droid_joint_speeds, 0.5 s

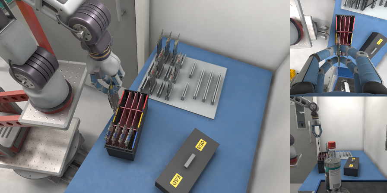R joints 13 -14 131 1 60 -12, 589 -62 320, 5 0 -100, 100 -3 5, 0, tips 18 -8 146, 18 8 146, -18 8 146, -18 -8 146. Torso joints 384. Base. Camera 763 -469 916, -8 54 -84, 99 14 0

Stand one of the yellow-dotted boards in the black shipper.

[-0.02, 0.14, 0.19, -0.03, -0.32, 0.05, 1.00, 0.000, 0.000, 0.000, 0.000, 0.000, 0.000, 0.000, 0.000, 0.000, 0.000, 0.000, 0.000, 0.000, 0.000, 0.000, 0.000]
